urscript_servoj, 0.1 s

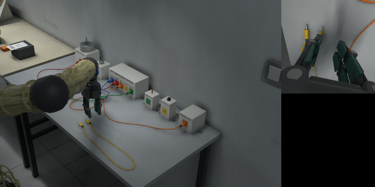R joints 144 59 34 125 -74 -73 -33, 581 -336 66, 0 -4 -100, 99 -11 1, 37. Torso joints 479. Base. Camera -80 -1534 1005, 53 67 -53, 79 -61 2
servoj([2.5191, 1.0295, 0.5904, 2.1874, -1.2942, -1.2728, -0.5752])
rq_move(171)
set_torso([0.479])
set_base([0.000, 0.000, 0.0000])

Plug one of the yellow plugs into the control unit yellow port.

servoj([2.5416, 1.0755, 0.5811, 2.2341, -1.3175, -1.3030, -0.6961])
